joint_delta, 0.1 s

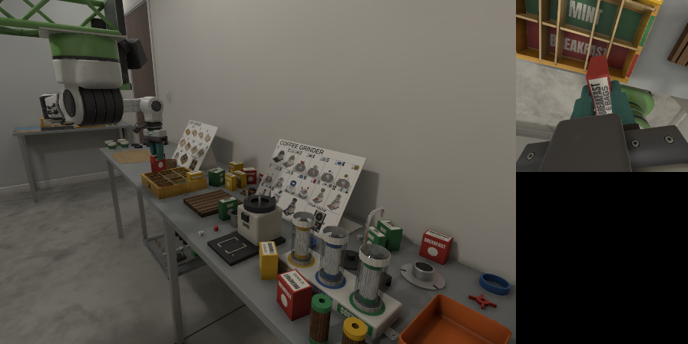R joints -106 85 91 94 -85 -89 -14, 594 406 178, 0 -1 -100, 44 -90 1, 25. Torso joints 440. Base. Camera 228 -823 483, 58 76 -30, 80 -60 1

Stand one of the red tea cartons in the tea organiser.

R530500489360501504761498 B500500500
